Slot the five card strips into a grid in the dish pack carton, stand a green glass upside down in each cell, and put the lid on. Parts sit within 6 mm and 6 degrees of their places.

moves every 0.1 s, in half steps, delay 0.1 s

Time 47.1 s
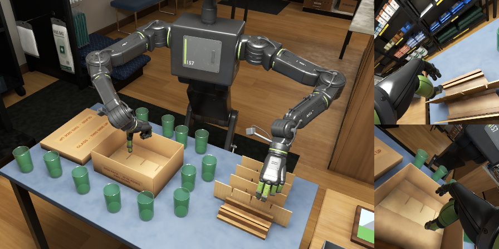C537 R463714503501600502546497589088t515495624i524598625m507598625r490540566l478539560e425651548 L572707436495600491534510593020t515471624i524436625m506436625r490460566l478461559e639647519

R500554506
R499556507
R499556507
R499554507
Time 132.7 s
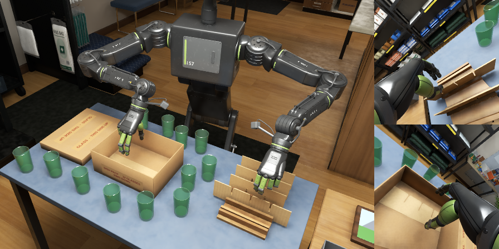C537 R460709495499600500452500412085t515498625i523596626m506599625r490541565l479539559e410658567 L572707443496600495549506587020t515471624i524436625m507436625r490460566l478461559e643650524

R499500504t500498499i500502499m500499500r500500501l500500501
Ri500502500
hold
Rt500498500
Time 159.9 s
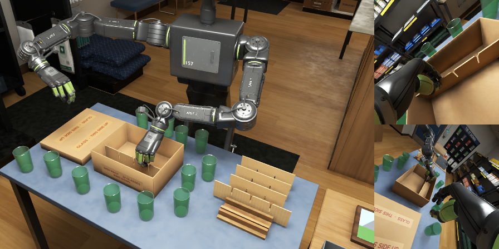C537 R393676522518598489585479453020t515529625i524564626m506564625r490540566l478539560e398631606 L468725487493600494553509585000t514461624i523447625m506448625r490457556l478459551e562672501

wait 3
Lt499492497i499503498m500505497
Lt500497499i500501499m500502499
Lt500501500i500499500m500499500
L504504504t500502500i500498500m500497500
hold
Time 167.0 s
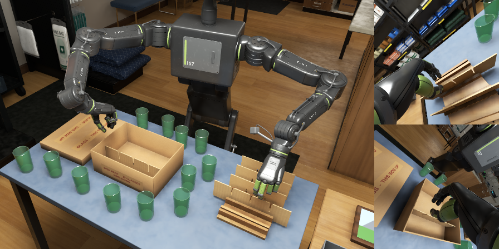C537 R434700506515599497552495585016t515532624i524562626m506562625r490540566l478539560e414633559 L573713443497600496550505587020t515471625i524436625m506436625r490460566l478461560e642649522

R502564507
R496554507 L497500506
R499540507
R500520506
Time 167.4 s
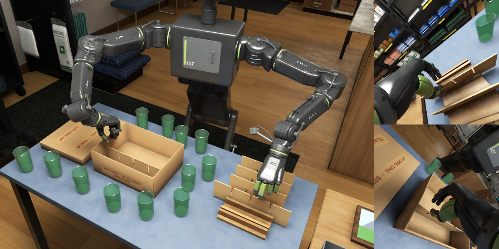C537 R435712506516599497549495587016t515532624i524562626m506562625r490540566l478539560e415639557 L573713443498600496549505587020t515471625i524436625m506436625r490460566l478461560e642649522

R499506507
hold
hold
R500504506500500503500 L494510506
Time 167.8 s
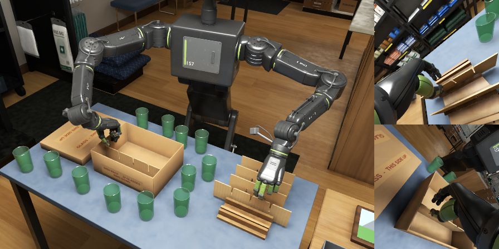C537 R435714506516599497549495587016t515532624i524562626m506562625r490540566l478539560e415639557 L573713443498600496549505587020t515471625i524436625m506436625r490460566l478461560e642649522

R502508504500498503500 L492524506499502501500
R504512504 L494538506
R504514504499498501500 L497546506t500494500i500505500m500505500
R503516506 L499540504499500499500
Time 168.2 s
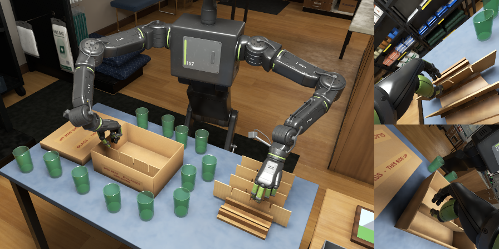C537 R435716505514599497548496588016t515532624i524562626m506562625r490540566l478539560e416640556 L572720443497600496550505587018t515470625i524437626m506436625r490460566l478461560e641652521

R503518506500498500500 L499528504t500494500i500506500m500505500
R502520507 L499516507t500495500i500506500m500505500
R502520507 L499506504t500495500i500506500m500505500
R499522507 Lt500495500i500506500m500505500
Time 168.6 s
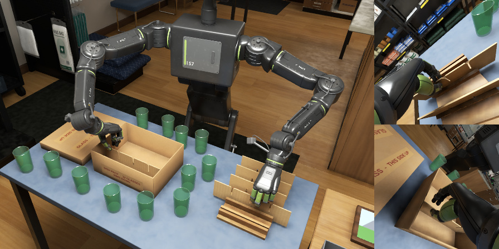C537 R436720505515599497547496588016t515532624i524562626m506562625r490540566l478539560e416642555 L572724443497600495550506587005t515463625i524444626m506442625r490460566l478461560e640653521

R499522507 Lt500495500i499505500m500505500
R500518508 L500498506t500498499i499503499m500501500
R500514508 L500494506t501493497i498504498m500502498l501499499
R499510507 L500478506t501488495i498506497m500504497r500500497l501500497
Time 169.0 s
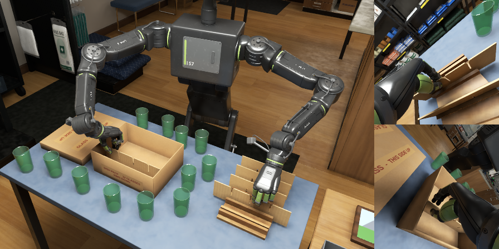C537 R436724506515599497548496588016t515532624i524562626m506562625r490540566l478539560e417645554 L572723443497600495550506587000t515463625i523449626m506447625r490460566l479461560e640653521

L499456504t502483494i499505497m500505497
L499426504i499504498m500503499r500500497l501500497
L499400504t502485495i499504498r500500497l501499497
L493390507i499503498
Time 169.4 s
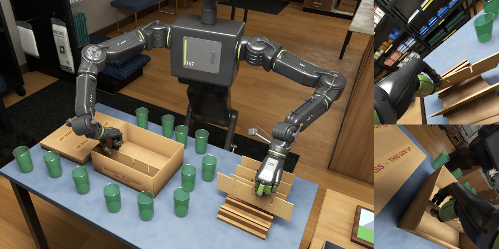C537 R436725505515599497548496588016t515532624i524562626m506562625r490540566l478539560e417645554 L572711443497600495550506587000t514462625i523450626m506447625r490460563l479461556e642650522

L482396513500502500500i500503498m499505497r500500497l500500498e481478474
L451430531500504500500i500503498r500499497l500500498e469488463
L419468550500506500500e456504450
L400494562503508500500e448510442
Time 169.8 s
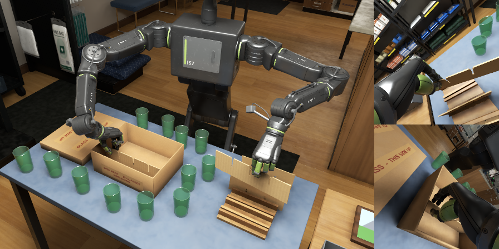C537 R436725505515599497548496588016t515532624i524562626m506562625r490540566l478539560e418645554 L562692449497600495552506585000t514462625i524450625m506447624r490459559l479460553e641645520

Re532516467 L393502567501508499500i499502498m500505498r500499498l500499498
L391502568500508500500
L390504569500508500500
R502500507 L390506569500508500500t503485495i499502498r499499499l500499499
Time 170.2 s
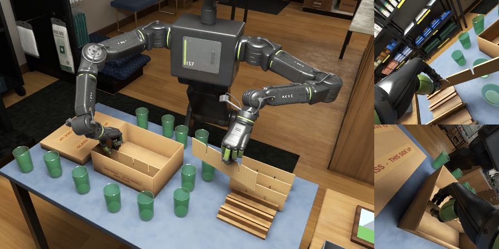C537 R436725505515599497547496588016t515532624i524562626m506562625r490540566l478539560e418644553 L541692462497600496557505582000t514462625i523450626m506447625r490459557l479459552e634646513

L390506569501510501500e402516438
L391504568501510501500e392512442
L391504568500508500500e387514448
L392506571500508500500e379516457
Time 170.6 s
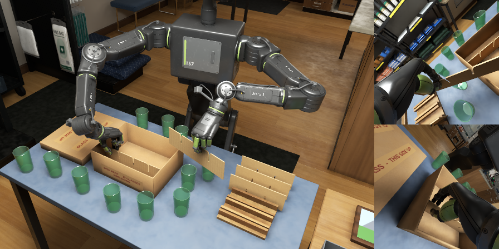C537 R436725505515599497547496588016t515532624i524562626m506562625r490540566l478539560e418644553 L517693476497600496562505578000t514462625i523450626m506447625r490458556l478459551e616649501

L392504571500510500500e377514466
L390504569500510500500e376514476
L391504568500508500500e375510486
L392504571501508501500
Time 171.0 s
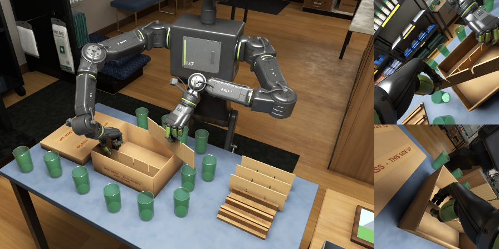C537 R436725506515599497548496588016t515532624i524562626m506562625r490540566l478539560e418644553 L490694493497600496567505574000t514462625i523450626m506447625r490458556l478459551e583651493

L396504569501510501500
L417504556500508500500
L443502540500504500500
R503500506500498503500 L474502522
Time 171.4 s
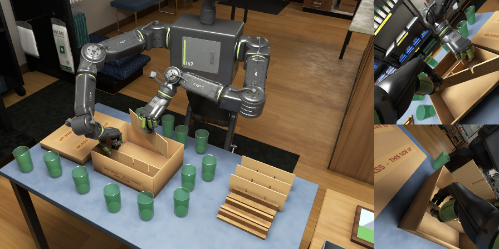C537 R435725506515599497548496588016t515532624i524562626m506562625r490540566l478539560e418644553 L471695504497600497571504570000t514462625i523450626m506447625r490458556l478459551e562652495

hold
hold
L504500504
hold
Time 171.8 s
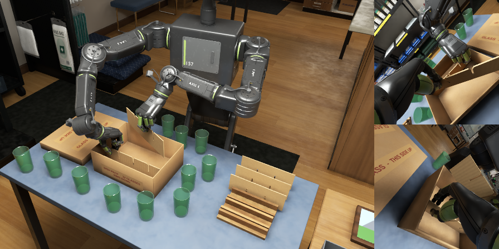C537 R436725505514599497547496588016t515532624i524562626m506562625r490540566l478539560e418644553 L470695505497600497571504570000t514462625i523450626m506447625r490458556l478459551e561653496

L502500504
R503500506
L502500504
hold
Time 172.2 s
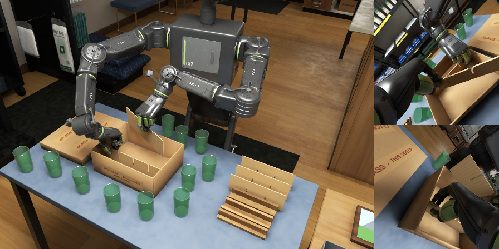C537 R436725505514599497547496588016t515532624i524562626m506562625r490540566l478539560e418644553 L470695505497600497571504570000t514462625i523450626m506447625r490458556l478459551e561652496

hold
Lt504485495i500501499m500506497r500499499
hold
L503502503
L502504504501496501500
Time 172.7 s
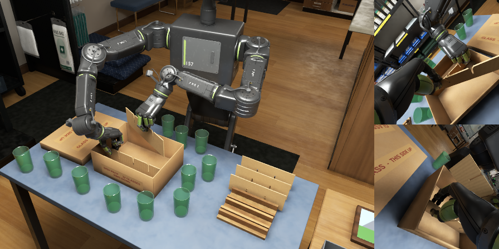C537 R436725505514599497547496588016t515532624i524562626m506562625r490540566l478539560e418644553 L470695505497600497571504570000t514461625i523449626m506447624r490457556l478459551e561652496

L500508503501490501500
L500510503503484503500
L500514503503484503500
L500516503503486503500e493510504
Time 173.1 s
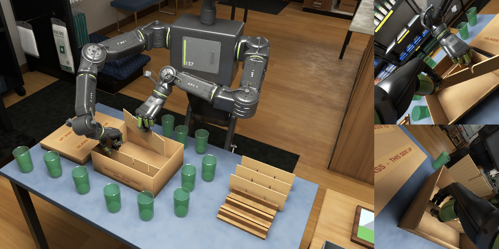C537 R436725505514599497547496588016t515532624i524562626m506562625r490540566l478539560e418644553 L469696505496600498566504575000t514461625i523449626m506447624r490457556l478459551e560654496

L503526503501490501500
L503536503501494501500
R503500506 L503550503
L503564503
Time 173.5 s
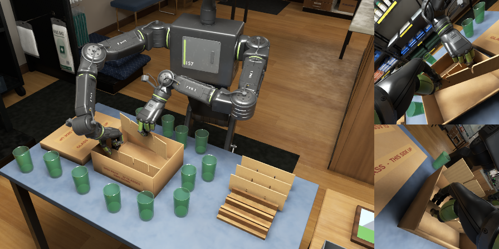C537 R436725505514599497547496588016t515532624i524562626m506562625r490540566l478539560e418644553 L469703505494600500560504580000t514461625i523449626m506447624r490457556l478459551e559659498

L504572504
L504574504e505534510
L503564503
L503550503
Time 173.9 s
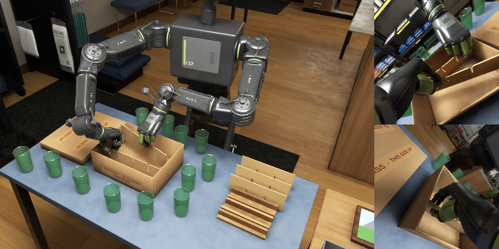C537 R436725505514599497547496588016t515532624i524562626m506562625r490540566l478539560e418643553 L469718505494600500560503580000t514461625i523449626m506447624r490457556l478459551e560666500

L504532504
hold
L503502503
hold
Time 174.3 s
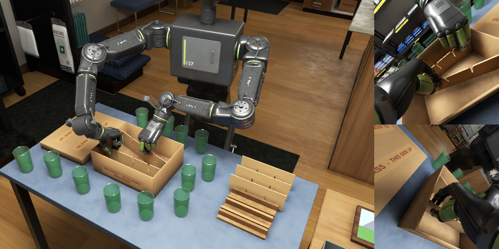C537 R436725505514599497547496588016t515532624i524562626m506562625r490540566l478539560e418643553 L469723505494600500560503580000t514461625i523449626m506447624r490457556l478459551e560669501

hold
L503504506499490499500
L504506507499480499500
L506506508500478500500
L506506508500480500500
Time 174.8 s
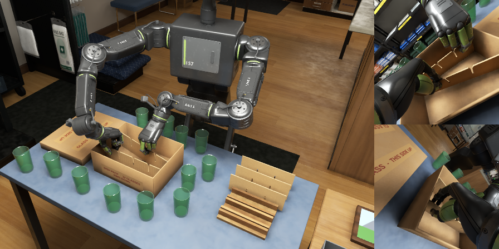C537 R436725505514599497547496588016t515532624i524562626m506562625r490540566l478539560e418644553 L469724505495600499552504586000t515461625i523449626m506447624r490457556l478459551e558671502

L504506507499482499500
L506506506499486499500
L504504504500488500500
L504502504500490500500
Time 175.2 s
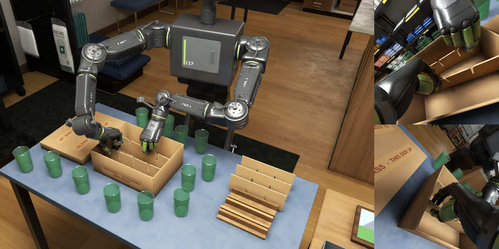C537 R436725505514599497547496588016t515532624i524562626m506562625r490540566l478539560e418644553 L470725506495600498541504591000t515461625i523449626m507447624r490457556l478459551e555673504

L503502506500494500500
Le496494499
hold
hold
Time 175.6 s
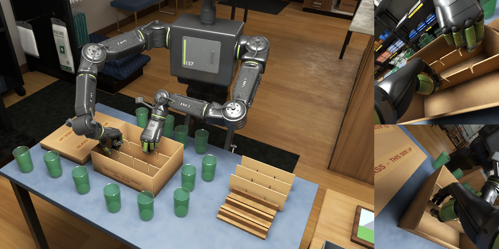C537 R436725505514599497547496588016t515532624i524562626m506562625r490540566l478539560e418644553 L470725506495600498537504593000t515461625i523449626m507447624r490457556l478459551e554672504

hold
hold
L504502501
L506502500
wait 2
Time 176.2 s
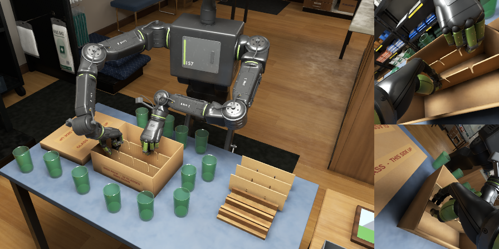C537 R436725505514599497547496588016t515532624i524562626m506562625r490540566l478539560e418644553 L470725506495600498537504593000t515461625i523449626m507447624r490457556l478459551e554672504

hold
L502502504t505486495i500501499
L500504506
hold
Lt503489497m499504498
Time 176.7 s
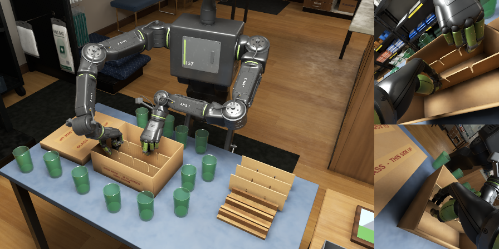C537 R436725505514599497547496588016t515532624i524562626m506562625r490540566l478539560e418644553 L470726506495600498537504593000t515461625i524449626m507447624r490457556l478459551e554673504

Lt501496499i500501500m500502499
Lt500501500i500499501m500499500
Lt500503500i500496501m500497500
Lt500503500m500496500
hold
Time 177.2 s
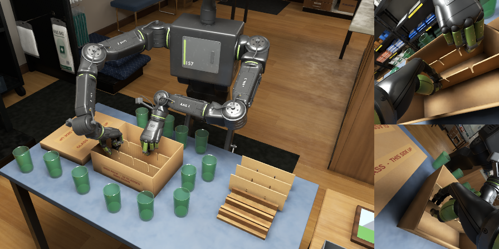C537 R436725505514599497547496588016t515532624i524562626m506562625r490540566l478539560e418644553 L470726506495600498537504593004t515465625i523448626m506444624r490457556l478459551e554673504

Li500496500m500499500
Lt500499499i501490501r500501502l500501501
Li501493500r500502506l500502505
Lm500500501r500501504l500501504
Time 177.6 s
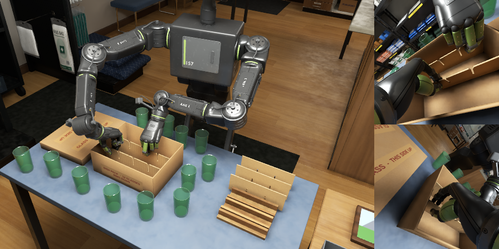C537 R436725505514599497547496588016t515532624i524562626m506562625r490540566l478539560e418644553 L470726506495600498537504593006t515465624i523444627m506443625r490458558l478460552e554673504

Lr500501507l500500505
Li500499499l501501504
Lr500501505l501501504
Lr500500502
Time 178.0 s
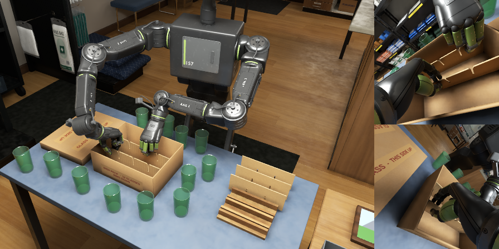C537 R436725505514599497547496588016t515532624i524562626m506562625r490540566l478539560e418644553 L470726506495600498537504593007t515464624i524442626m506443626r490460564l478461558e554673504

Lr500500501
L503498503
L503496503
L503494503
L503494503
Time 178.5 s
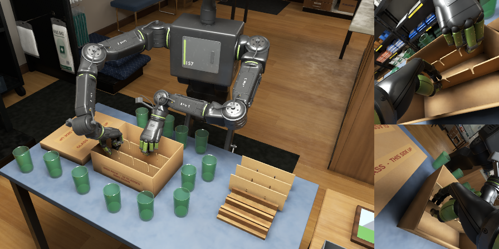C537 R436725505514599497547496588016t515532624i524562626m506562625r490540566l478539560e418644553 L470725506495600498537504593007t515464624i524442625m506443626r490460566l479461559e554673504

L503494503
L503494503
L503494503
L503496503
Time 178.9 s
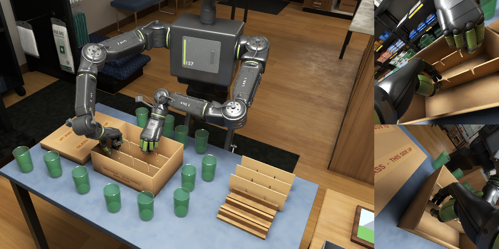C537 R436725505514599497547496588016t515532624i524562626m506562625r490540566l478539560e418644553 L470724506495600498537504593007t515464624i524442625m506443626r490460566l479461559e554672504

L504496504
L504496504
L502496504
L502496504
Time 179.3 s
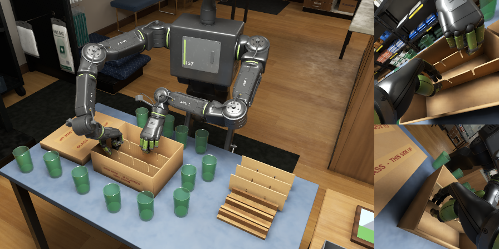C537 R436725505514599497547496588016t515532624i524562626m506562625r490540566l478539560e418644553 L470723506495600498537504593007t515464624i524442625m506443626r490460566l479461559e554671504

L503498503
hold
hold
hold
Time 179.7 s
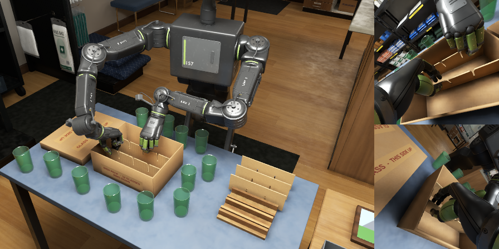C537 R436725505514599497547496588016t515532624i524562626m506562625r490540566l478539560e418644553 L470722506495600498537504593007t515464624i524442625m506443626r490460566l479461559e554671504

hold
hold
hold
hold
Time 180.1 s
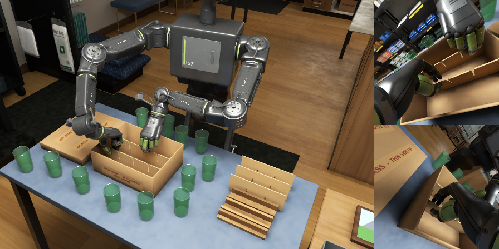C537 R436725505514599497547496588016t515532624i524562626m506562625r490540566l478539560e418644553 L470722506495600498537504593007t515464624i524442625m506443626r490460566l479461559e554671504

hold
hold
L503506503
L503510503
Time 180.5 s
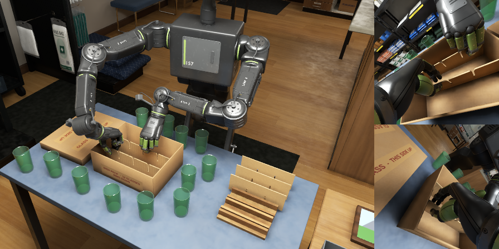C537 R436725505514599497547496588016t515532624i524562626m506562625r490540566l478539560e418644553 L470722506495600498537504593007t515464624i524442625m506443626r490460566l479461559e554671504

L503510503
L503508503
hold
hold
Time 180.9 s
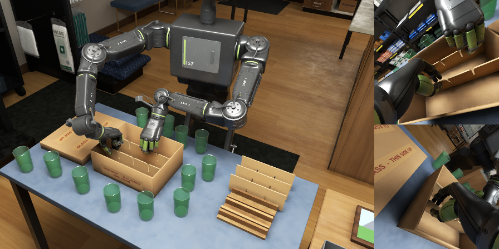C537 R436725505514599497547496588016t515532624i524562626m506562625r490540566l478539560e418644553 L470724506495600498537504593007t515464624i524442625m506443626r490460566l479461559e554672504

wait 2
L503498503
L503496503
L502496504
L502496504
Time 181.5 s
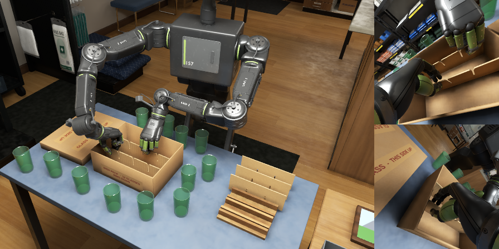C537 R436725505514599497547496588016t515532624i524562626m506562625r490540566l478539560e418644553 L470723506495600498537504593007t515464624i524442625m506443626r490460566l479461559e554672504

L503494503
hold
L503498503
hold
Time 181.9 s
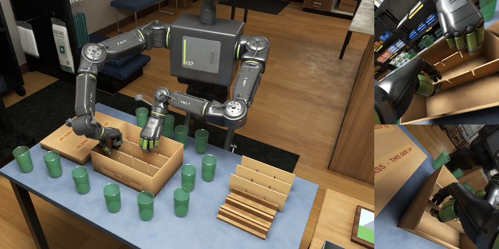C537 R436725505514599497547496588016t515532624i524562626m506562625r490540566l478539560e418644553 L470722506495600498537504593007t515464624i524442625m506443626r490460566l479461559e554672504

hold
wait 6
R503496506 L503498503
R503494506 L503496503
R503490506 L503494503
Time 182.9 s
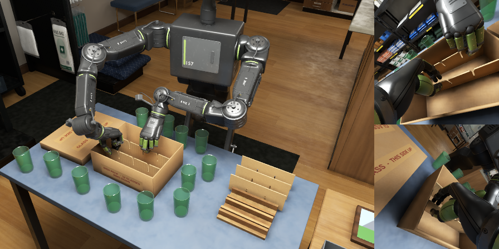C537 R436725505514599497547496588016t515532624i524562626m506562625r490540566l478539560e418643553 L470722506495600498537504593007t515464624i524442625m506443626r490460566l479461559e554671504

R503488506 L503492503
R503486506 L503488503
R502484507 L504486504
R503482506 L503484503
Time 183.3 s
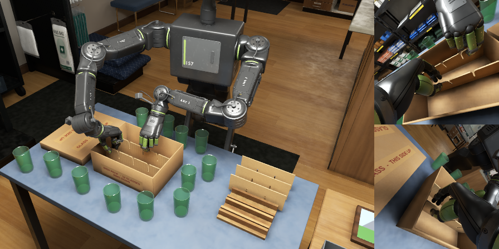C537 R436722505514599497547496588016t515532624i524562626m506562625r490540566l478539560e417641554 L470719506495600498537504593007t515464624i524442625m506443626r490460566l479461559e554670503

R503480506 L503484503
R503482506 L503488503e500488494
R503488506 L503494503
R503494506 L502498504
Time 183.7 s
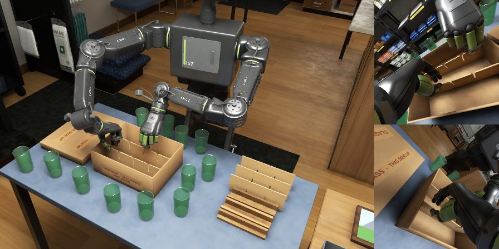C537 R436718505514599497547496588016t515532624i524562626m506562625r490540566l478539560e417640554 L470716506495600498537504593007t515464624i524442625m506443626r490460566l479461559e554668502

hold
hold
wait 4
R506500506
hold
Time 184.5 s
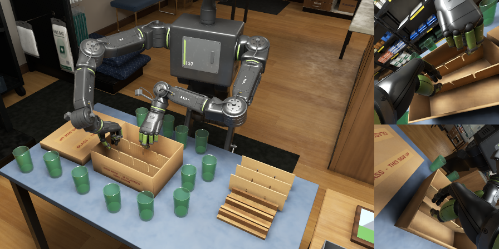C537 R436718505514599497547496588016t515532624i524562626m506562625r490540566l478539560e417639554 L470716506495600498537504593007t515464624i524442625m506443626r490460566l479461559e553668502

R503498506500500500500
hold
R503498506 L503498503
R503486506 L503486503
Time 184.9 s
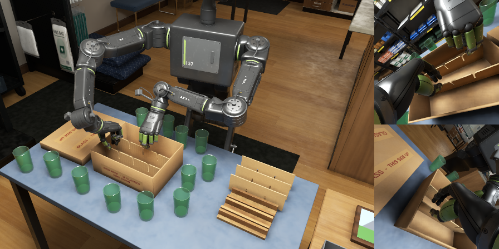C537 R436717505514599497547496588016t515532624i524562626m506562625r490540566l478539560e417639554 L470716506495600498537504593007t515464624i524442625m506443626r490460566l479461559e553668502

R503472506 L507470501t500506501i500494500m500493500
R503454506 L521460495
R502442507499500501500 L542460488500502500500t500506500
R499442513489492500500 L576474473500504500500e576480473
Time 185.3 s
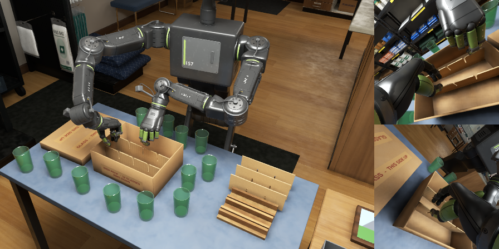C537 R436712505514599497547496588016t515532624i524562626m506562625r490540566l478539560e416636556 L471710505495600498537504593015t515468625i524438625m506438625r490460566l479461559e555666501

R493452521479482499500 L604490458499504499500e610484472
R487462531465470500500 L616500453499504499500e628490481
R480470539452462498500t500494500i500506500m500505500 L619502453501504499500e633490494
R477472542449458499500t500482500i500518500m500517500 L618502454500504497500e636488505
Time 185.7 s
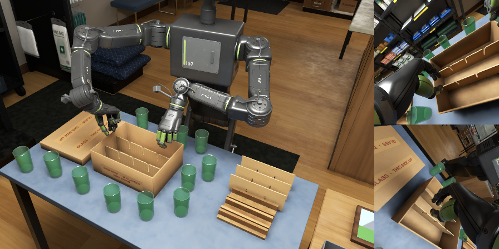C537 R433700509517596478531516594016t515531624i524562626m506562625r490540566l478539560e406627573 L495707495495600497540504592020t515471624i524436625m506436626r490460566l479461559e584661495

R476474543449458499500t500477500i500523500m500523500 L618502454499504499500e632482518
R477474542449458499500 L618502452499504499500e630476529
R476476540450458500500 L619502450500504497500e621476541
R476476540450458500500 L619502450e613474549
